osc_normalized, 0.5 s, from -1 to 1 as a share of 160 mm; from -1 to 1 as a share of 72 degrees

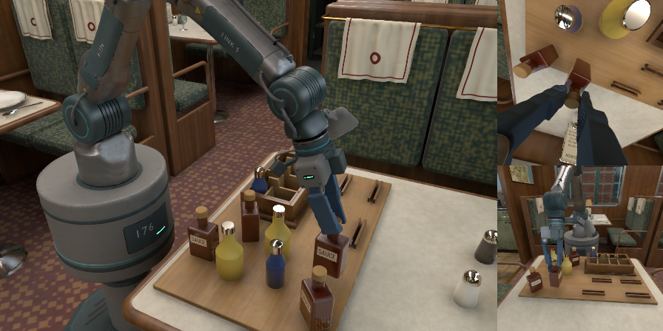R 670 47 158, 34 9 -94, -25 97 0, 24. Base. Camera 901 -526 619, -52 69 -50, 80 60 -1

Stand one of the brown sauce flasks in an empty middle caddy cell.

[-0.548, 0.636, 0.204, 0.003, 0.001, 0.034, 0.64, 0.000, 0.000, 0.000]
